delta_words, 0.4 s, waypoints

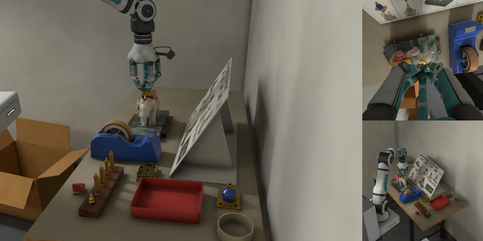R -121 364 1091, 0 100 0, -96 0 -28, 10, tips 0 -15 147, 13 -4 147, 7 10 147, -7 10 147, -13 -4 147. Camera 547, 1 41 91, 100 -1 0

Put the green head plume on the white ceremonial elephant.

R down 6 tipaway 0 close 10t500510494i486505492m491489492r508489492l514505492
